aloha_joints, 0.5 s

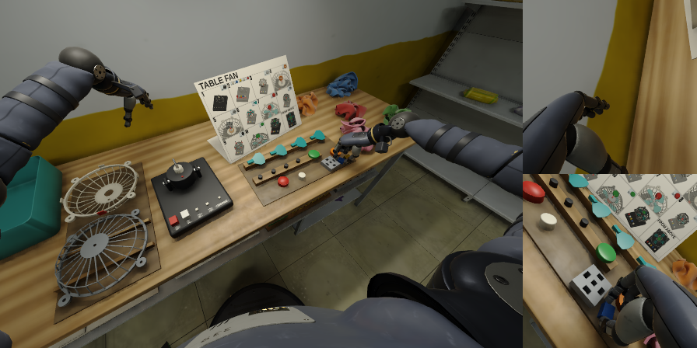R joints 67 78 -78 91 107 -48 -37, 525 -421 24, 0 0 -100, 77 63 0, 8, tips 13 31 123, 17 64 125, 6 44 67, -10 40 60, -21 40 54. L joints 87 35 -73 61 62 -65 -4, 752 288 176, 14 31 -94, -91 41 0, 96, tips 15 12 123, 21 -106 124, 4 -106 125, -13 -107 122, -28 -104 102. Torso joints 606. Camera 125 -16 512, 62 -13 -77, -21 -98 0
[1.527, 0.604, -1.273, 1.073, 1.090, -1.139, -0.064, 1.00, 0.015, 0.012, 0.123, 0.021, -0.106, 0.124, 0.004, -0.106, 0.125, -0.013, -0.107, 0.122, -0.028, -0.104, 0.102, 1.171, 1.366, -1.359, 1.583, 1.864, -0.835, -0.647, 0.08, 0.013, 0.031, 0.123, 0.017, 0.064, 0.125, 0.006, 0.044, 0.067, -0.010, 0.040, 0.060, -0.021, 0.040, 0.054, 0.606]

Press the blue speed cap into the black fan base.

[1.527, 0.604, -1.273, 1.073, 1.090, -1.139, -0.064, 1.00, 0.015, 0.012, 0.123, 0.021, -0.106, 0.124, 0.004, -0.106, 0.125, -0.013, -0.107, 0.122, -0.028, -0.104, 0.102, 1.213, 1.383, -1.323, 1.606, 1.853, -0.906, -0.609, 0.00, 0.018, 0.053, 0.116, 0.019, 0.043, 0.117, 0.006, 0.045, 0.063, -0.010, 0.041, 0.057, -0.021, 0.040, 0.052, 0.606]
